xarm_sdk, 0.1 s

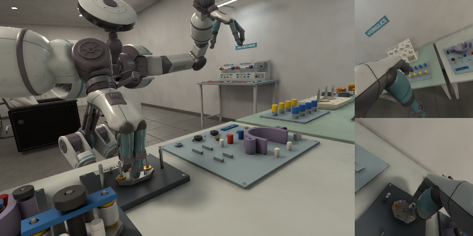R 622 -398 48, 0 -3 -100, 92 -39 1, 6, tips 21 38 153, 24 75 155, 9 55 79. L 539 380 347, 0 0 -100, -100 0 0, 119, tips 22 14 152, 30 -130 154, 6 -130 154. Camera 940 -677 241, -55 80 -23, 83 55 -7
right.set_servo_cartesian([622.3, -398.1, 48.1, 179.5, 1.5, 67.1])
right.set_gripper_position(45)
right.move_thumb(20.6, 38.4, 152.8)
right.move_index(23.7, 75.1, 154.6)
right.move_middle(8.8, 55.0, 78.7)
left.set_servo_cartesian([539.0, 380.0, 347.1, -179.9, 0.1, -90.0])
left.set_gripper_position(850)
left.move_thumb(21.5, 13.6, 151.9)
left.move_index(29.9, -129.6, 153.6)
left.move_middle(5.8, -130.1, 154.5)

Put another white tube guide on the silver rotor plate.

right.set_servo_cartesian([622.3, -398.2, 60.1, 179.5, 1.4, 67.1])
right.set_gripper_position(48)
right.move_thumb(21.3, 38.1, 152.8)
right.move_index(23.8, 76.5, 154.6)
right.move_middle(8.8, 53.0, 82.7)
left.set_servo_cartesian([539.0, 379.9, 347.1, -179.9, 0.1, -90.0])
